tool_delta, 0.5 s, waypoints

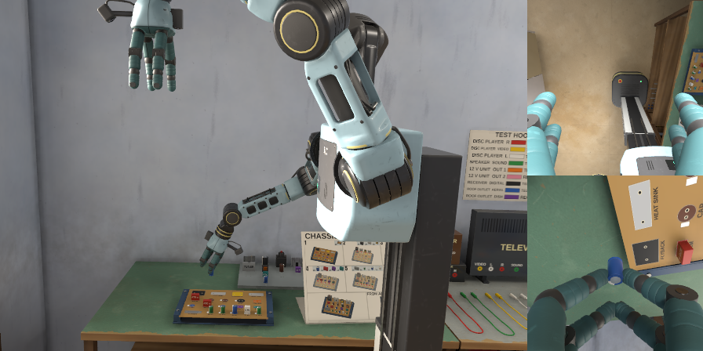R -184 589 1487, -40 91 10, -23 1 -97, 9, tips 19 -12 130, 19 13 130, -19 5 127, -19 -5 127. L -191 -28 772, 0 100 0, -4 0 100, 112, tips 19 66 131, 19 -66 131, -19 -66 131, -19 66 131. Base. Camera 702, 1 17 99, 100 -3 0

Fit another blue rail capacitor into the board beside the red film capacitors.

R500597507468500431491t500520490i500468481m500478486r500522486 L500500500500500500500 B500500500
